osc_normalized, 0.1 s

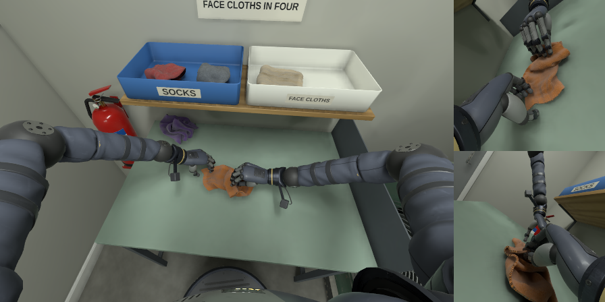R 470 -70 844, 17 62 -77, 20 74 64, 0, tips 14 40 125, 21 51 126, 4 49 126, -13 47 121, -28 49 110. L 547 48 823, 3 -11 -99, -27 96 -12, 39, tips 15 -20 124, 22 -74 125, 4 -74 125, -12 -75 122, -28 -77 109. Base. Head -6 52. Camera 125 -8 1489, 62 -6 -78, -10 -100 0

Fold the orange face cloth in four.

[0.000, 0.000, 0.000, 0.000, 0.000, 0.000, 1.00, 0.000, 0.000, 0.000, 0.000, 0.000, 0.000, 0.000, 0.000, 0.000, 0.000, 0.000, 0.000, 0.000, 0.000, 0.000, 0.000, -0.004, 0.005, 0.008, 0.002, 0.001, 0.17, 0.000, 0.000, 0.000, 0.000, 0.000, 0.000, 0.000, 0.000, 0.000, 0.000, 0.000, 0.000, 0.000, 0.000, 0.000, 0.000, 0.000, 0.000, 0.000, 0.000]
